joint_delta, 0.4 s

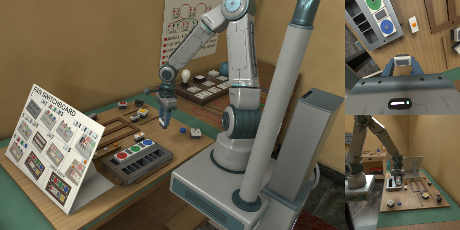R joints 41 23 45 134 -31 33 -42, 412 -13 953, 0 0 -100, 94 -35 0, 44. Torso joints 564. Base. Camera -273 821 1578, 53 -69 -48, -75 -65 10

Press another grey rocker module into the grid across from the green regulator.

R382477540557489474551490 B500500500
